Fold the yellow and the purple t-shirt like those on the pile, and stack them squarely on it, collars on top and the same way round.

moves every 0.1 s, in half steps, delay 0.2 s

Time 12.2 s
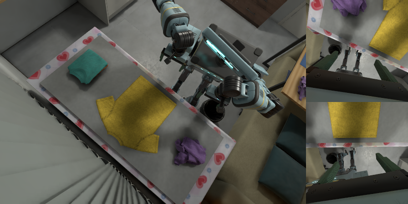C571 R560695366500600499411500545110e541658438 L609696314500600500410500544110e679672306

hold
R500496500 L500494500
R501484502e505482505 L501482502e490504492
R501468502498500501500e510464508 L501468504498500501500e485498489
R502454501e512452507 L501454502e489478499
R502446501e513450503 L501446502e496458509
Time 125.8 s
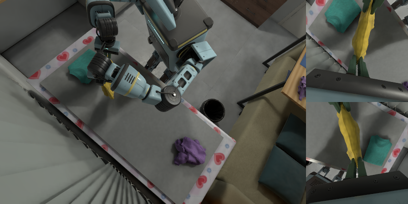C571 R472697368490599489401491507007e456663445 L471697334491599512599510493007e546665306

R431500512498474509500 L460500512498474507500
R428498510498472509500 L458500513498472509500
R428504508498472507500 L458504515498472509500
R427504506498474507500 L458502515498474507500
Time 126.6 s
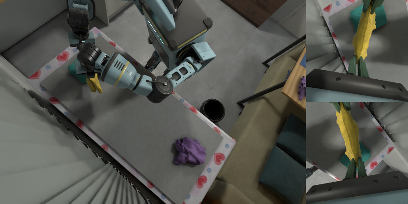C571 R441697372486597482407481468006e450668455 L452697340478597504593520532007e536662316

R429504504498472507500 L457504519498472507500
R431504504496472509500e498502507 L456504522498472507500
R431506505496472507500 L456504522496472507500
R435506503496474507500 L458506521496474507500
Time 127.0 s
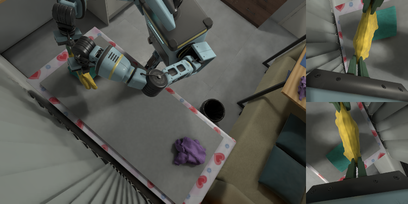C571 R426698373486596477417476450006e449671457 L443697344473596497583525550007e530662323

R436510502495474505500 L458510521496474507500
R438510500495472505500 L460510521495474505500
R449508501495478505500 L466508519495478505500
R465508501495484505500 L475506515497484505500
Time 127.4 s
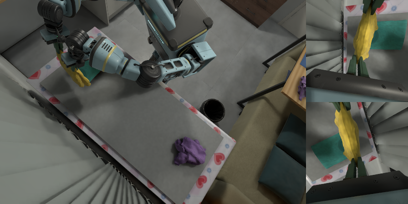C571 R411699374486595471429470436006e449672456 L434699349469594488570531564007e523662333

R484502500 L489502505499492502500
R496500499 L498500501
hold
hold
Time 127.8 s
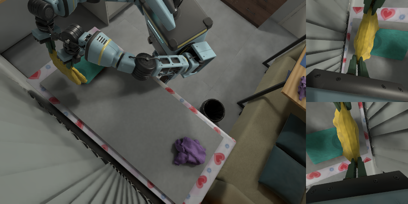C571 R403701374487594467438467429006e449674454 L428700352469593482561534571007e519663341

hold
R500500500500498500500
R500500500
L500500500
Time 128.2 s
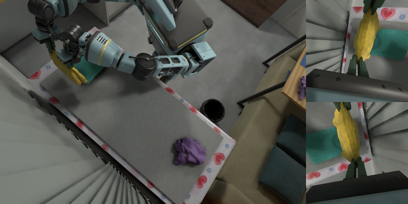C571 R403701374487593467438466429006e449674454 L429700352469593482561534571007e519663341

hold
hold
hold
hold
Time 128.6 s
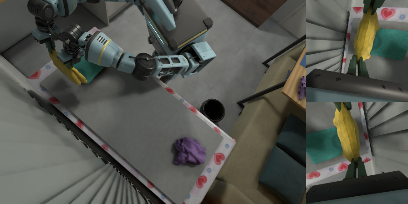C571 R403701374487594467439466428006e449674454 L429700352469593482561534571007e519663341

hold
hold
R500508500 L501510502500498500500
R501516498498498501500 L501522502498496501500
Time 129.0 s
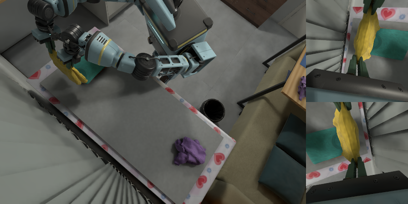C571 R403701374487594467439466428006e449674454 L429700352469593482561534571007e519663341

R501524498498494501500 L503532505498496501500
R500528500497494503500 L506536509499496502500
R506532507495496503500 L512536513497496503500
R512530513495498503500 L515532519495498503500
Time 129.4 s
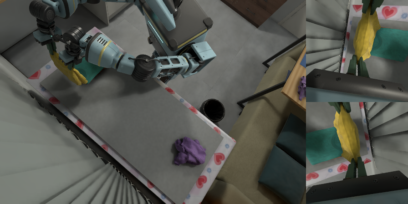C571 R403705374488593466441465427006e448676455 L429705353469593481560535572007e519664340

R516526523495498505500 L519526524495498505500
R522524529495498505500e487514561 L522524527495498505500
R525522531493500504500 L524522529495500503500e508490492
R525520531493500504500 L524520529495500503500
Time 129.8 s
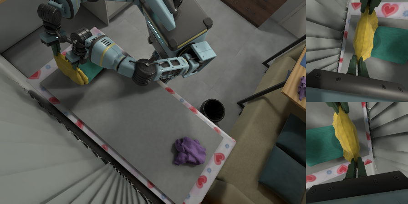C571 R406711377485591462443460428006e445681464 L432712357466591477557540572007e520666336

R522520529495500503500 L524518527495500505500
R522520529495500503500 L524520529495500503500
R524518529495498503500 L524518529495500503500
R522516529495498505500 L525518531495500503500
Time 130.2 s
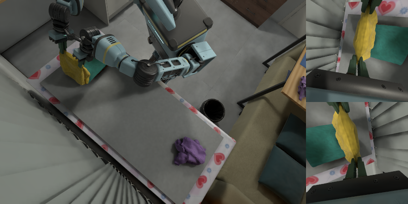C571 R411715384482589458444456430006e444684477 L438716364463589474556544570007e521665335

R522520529495500505500 L524520529495500503500
R522522529495500503500 L522522529495500503500
R522522527495500503500 L522524527495500503500
R522522527497500503500 L522524527495498503500
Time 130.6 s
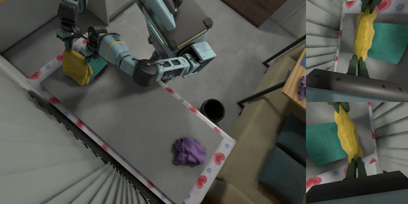C571 R416720390479587455446451432006e444688487 L443720370460587470555549568007e521664335

R522524527497498503500 L522524527495498503500
R519524526495498503500 L522524527497500503500
R516522523 L518520520497500503500e496498509
R512514515499500502500 L514516513e498498507
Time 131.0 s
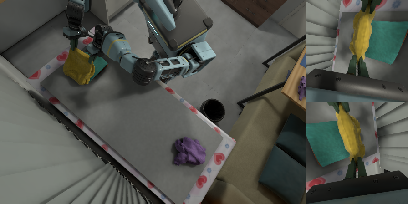C571 R421725396477585452447448433006e445691496 L447726376458584466553553566007e520665337

R508508506 L506508507e499498504
hold
L500500500
hold
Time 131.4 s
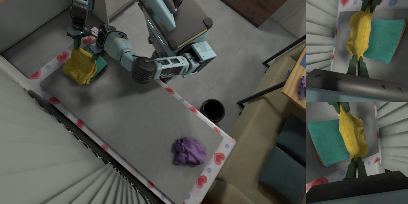C571 R423727399476584451448446434006e446693501 L450728378457584465553554566007e519665338

R500500500498500501500
hold
hold
L500500500499500502500
hold
